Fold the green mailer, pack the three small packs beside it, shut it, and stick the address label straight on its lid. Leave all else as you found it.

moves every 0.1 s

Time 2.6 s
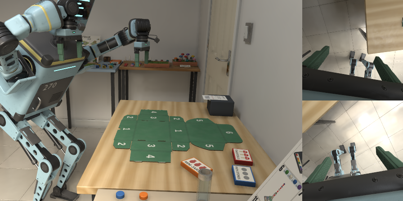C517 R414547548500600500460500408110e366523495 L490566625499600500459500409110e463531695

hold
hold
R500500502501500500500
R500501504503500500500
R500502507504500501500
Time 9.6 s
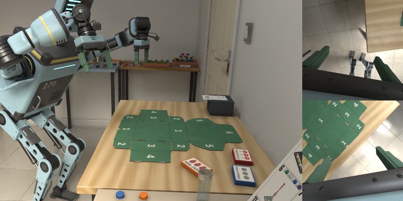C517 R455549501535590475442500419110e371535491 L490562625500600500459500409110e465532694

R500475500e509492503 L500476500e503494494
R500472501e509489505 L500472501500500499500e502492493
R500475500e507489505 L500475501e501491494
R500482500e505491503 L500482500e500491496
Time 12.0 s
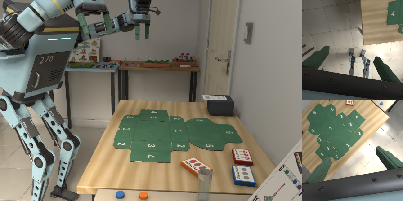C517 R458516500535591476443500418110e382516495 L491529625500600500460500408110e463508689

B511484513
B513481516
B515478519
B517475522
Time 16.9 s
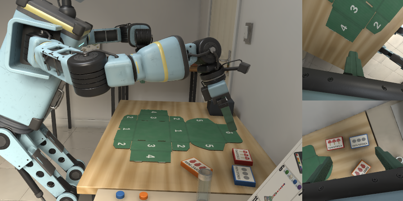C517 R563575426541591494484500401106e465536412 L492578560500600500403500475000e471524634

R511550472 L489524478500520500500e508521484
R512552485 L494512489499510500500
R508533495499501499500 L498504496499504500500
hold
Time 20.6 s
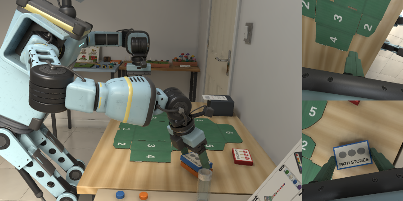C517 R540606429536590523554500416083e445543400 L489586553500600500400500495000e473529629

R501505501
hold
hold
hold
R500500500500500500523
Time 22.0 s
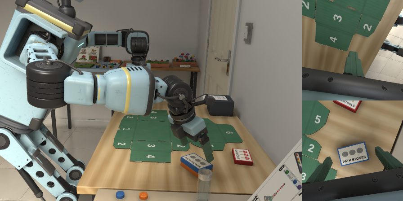C517 R542596430538590520547500412106e445540399 L489585553500600500400500495000e473529629

R555493530500529501500e550513531 L501500500
R562497532499533500500e557513542
R560496531499533499500e557508550
R557496531500532499500e555503558
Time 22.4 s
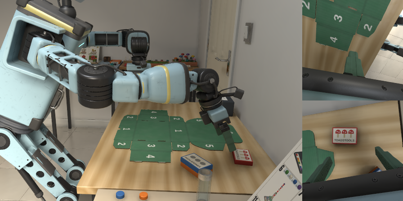C517 R568594443542591501501500400106e468545416 L489585553500600500400500495000e474529629

R546497526500527499500
R524499514499515500500
R507500503
hold
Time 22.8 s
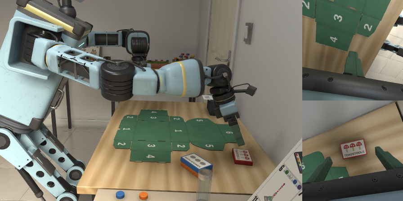C517 R577593448541591492482500402106e480544431 L489585553500600500400500495000e474529629

hold
hold
hold
R500501501
hold
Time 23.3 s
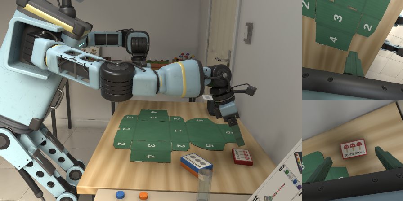C517 R577593449541591492482500402106e480544431 L489585553500600500400500495000e474529629

hold
hold
R503515499
R506530499
R508536499
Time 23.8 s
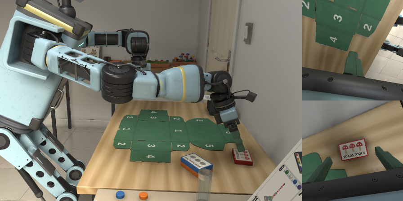C517 R578600448541591492482500402106e481547434 L489585553500600500400500495000e473529629

R508532499
R505522499
R503512499
hold
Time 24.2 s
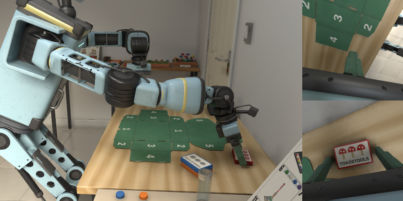C517 R581610448541591492482500402106e482551439 L489585553500600500400500495000e474529629

R500501500
hold
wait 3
R500499500
hold
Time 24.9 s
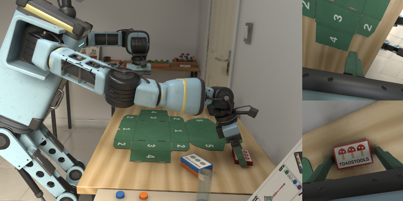C517 R581610448541591492482500402106e482551439 L489585553500600500400500495000e474529629

R500499499
hold
hold
hold
R500500500500499500474
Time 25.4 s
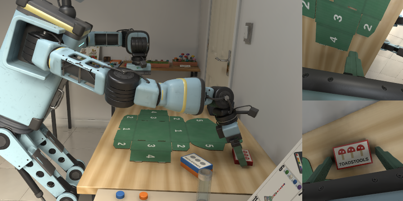C517 R581610448541591492482500402106e482551439 L489585553500600500400500495000e474529629

hold
hold
hold
hold
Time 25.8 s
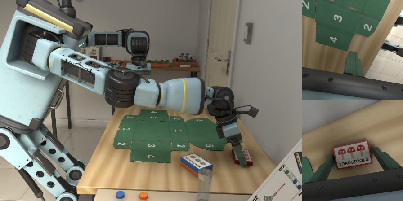C517 R581610448541591493483500401091e482551439 L489585553500600500400500495000e474529629

hold
hold
hold
R498489501500500500496
R493470502
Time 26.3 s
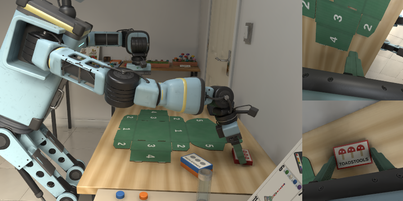C517 R581608448541591493483500401083e482551438 L489585553500600500400500495000e474529629

R484460497500496500500e486483469
R470464489500489500500
R458471481501481501500
R449475475501475501500
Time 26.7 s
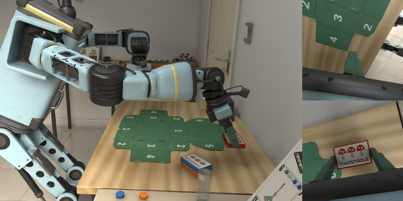C517 R569593444543591499498500400083e471545420 L489585553500600500400500495000e474529629

R443485472501471501500
R441503470501468501500
R449519474500470501500
R464531481500476500500
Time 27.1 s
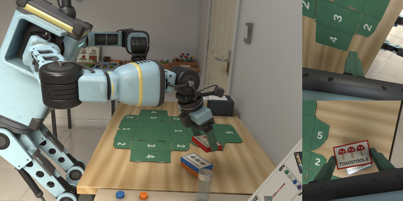C517 R545592431538591517542500409083e449541401 L489585553500600500400500495000e474529629

R481532490501485500500
R493522496
R499511499
R501504500499500500500
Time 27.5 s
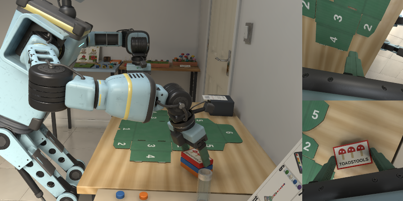C517 R540602429536590523553500415083e445542400 L489585553500600500400500495000e474529629

hold
hold
R500500501500500500518
hold
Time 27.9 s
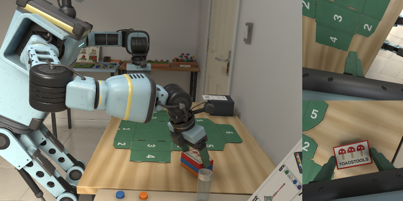C517 R540603429536591522553500415085e445542400 L489585553500600500400500495000e474529629

R500500500
hold
R499498499
R497483498
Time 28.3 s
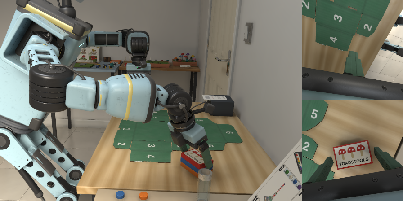C517 R540602429536591522553500415101e445542400 L489585553500600500400500495000e474529629

R494467499501500501500e494486495
R496470519502502504500e503489500
R499483545503505507500e518501509
R503492561504507509500e528508516
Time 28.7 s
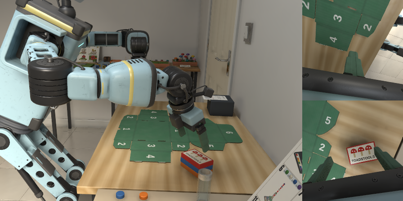C517 R538591438532592524550505414101e447539400 L489585553500600500400500495000e474529629

R504494565504508510500
R503494565504508510500
R503493565504508510500
R503494566505508510500
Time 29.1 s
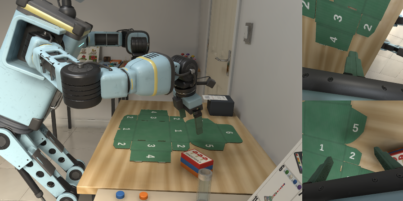C517 R540588467520594526538517409101e463543411 L489585553500600500400500495000e474529629

R503494565505508510500e535503535
R503494566504508510500e533502538
R503493566504508510500e532501542
R503494565504508510500
